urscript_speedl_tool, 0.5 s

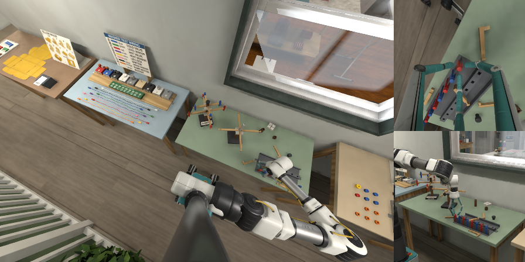R 515 1100 118, 0 100 0, 41 0 91, 32, tips 0 -22 199, 19 11 199, -19 12 199. Base. Camera 1179, -1 92 38, 100 1 0

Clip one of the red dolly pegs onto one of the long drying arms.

speedl(in_tool([0.000, 0.000, 0.001, 0.00, 0.00, 0.00]), a=5)
rq_move(221)
set_thumb([0.000, 0.013, 0.000])
set_index([-0.006, -0.004, 0.000])
set_middle([0.005, -0.003, 0.000])
set_base([0.000, 0.000, 0.000])
